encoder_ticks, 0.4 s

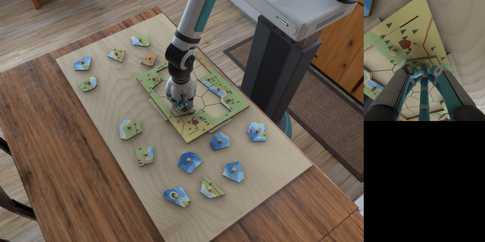R joints -12 44 104 0 32 93, 569 112 55, 0 0 -100, 16 -99 0, 8, tips 0 -11 146, 10 -4 147, 7 10 146, -7 10 146, -11 -4 146. Torso joints 844. Base. Camera 893 624 907, -28 -45 -85, -83 55 -1
1907,2546,3235,2047,2413,3107,8,0,-11,146,10,-4,147,7,10,146,-7,10,146,-11,-4,146,844,0,0,2048

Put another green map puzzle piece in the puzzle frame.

1909,2545,3237,2048,2411,3103,0,0,-5,143,1,-1,142,1,2,141,-2,3,142,-2,-1,141,844,0,0,2048
